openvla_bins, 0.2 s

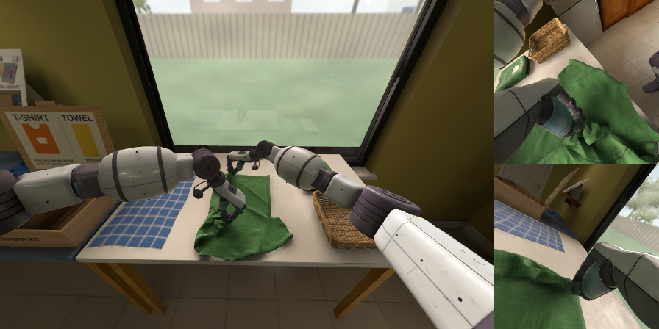R -82 38 888, -31 68 67, -83 -54 17, 0, tips 19 50 154, 25 66 155, 6 60 154. L -73 208 644, -24 80 55, -97 -18 -16, 0, tips 22 -47 154, 34 -61 155, 6 -59 154. Base. Head 0 35. Camera 581, 0 -82 -57

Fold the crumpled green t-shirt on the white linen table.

130 128 130 128 128 128 0 128 128 128 128 128 128 128 128 128 132 133 124 128 128 128 0 128 128 128 128 128 128 128 128 128 128 128 128 128 128
